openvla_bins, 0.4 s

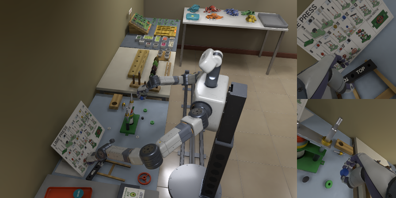R -53 -11 1938, -1 74 67, -90 -30 32, 17, tips 16 30 124, 24 63 125, 6 61 125, -10 42 56, -22 42 51. L -336 413 1515, -2 79 62, 92 26 -31, 59, tips 15 -10 124, 24 -84 125, 6 -84 125, -10 -40 66, -21 -39 60. Base. Camera 2088, 2 -79 -62

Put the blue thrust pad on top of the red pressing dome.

131 140 56 129 87 93 7 128 128 128 128 128 128 128 128 128 128 128 128 128 128 128 128 128 128 128 128 128 158 128 128 128 128 128 128 128 128 128 128 128 128 128 128 128 128 128 128
